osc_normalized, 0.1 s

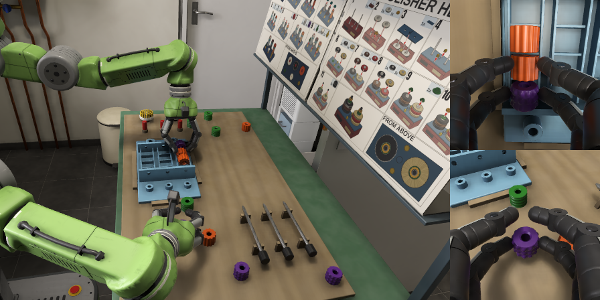R 501 -222 71, 34 81 -48, 93 -38 1, 9, tips 18 -13 145, 18 11 145, -18 22 147, -18 -21 147. L 540 79 65, 0 -24 -97, -100 0 0, 22, tips 18 19 146, 18 -19 146, -18 -22 146, -18 22 146. Base. Camera 424 -713 582, 25 80 -54, 97 -24 9

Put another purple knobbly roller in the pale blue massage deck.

[0.069, 0.108, 0.024, -0.092, 0.030, 0.016, 0.89, 0.000, 0.000, 0.000, 0.000, 0.000, 0.000, 0.000, 0.000, 0.000, 0.000, 0.000, 0.000, -0.001, 0.001, 0.003, 0.000, 0.000, 0.000, 0.43, 0.000, 0.007, 0.000, 0.000, -0.007, 0.000, 0.000, -0.009, 0.004, 0.000, 0.009, 0.004, 0.000, 0.000, 0.000]
